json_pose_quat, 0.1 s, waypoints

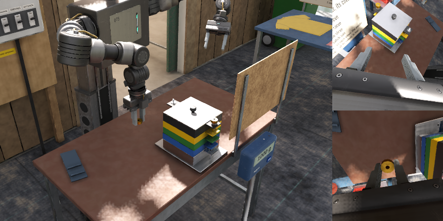R 427 -294 242, 0 -1 -100, 16 99 -1, 29. L 488 210 399, 20 -67 -71, -96 -28 0, 71. Base. Camera 1167 -1180 1049, -47 69 -55, 82 57 1
{"right": {"position": [0.427, -0.294, 0.242], "rotation": [0.002, 0.083, 0.997, -0.003], "gripper": 0.029}, "left": {"position": [0.488, 0.210, 0.399], "rotation": [0.227, 0.741, -0.555, 0.304], "gripper": 0.071}, "base": [0.000, 0.000, 0.000]}

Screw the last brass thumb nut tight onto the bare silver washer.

{"right": {"position": [0.448, -0.199, 0.259], "rotation": [-0.001, 0.107, 0.994, 0.002], "gripper": 0.023}, "left": {"position": [0.488, 0.209, 0.399], "rotation": [0.226, 0.740, -0.556, 0.304]}, "base": [0.000, 0.000, 0.001]}
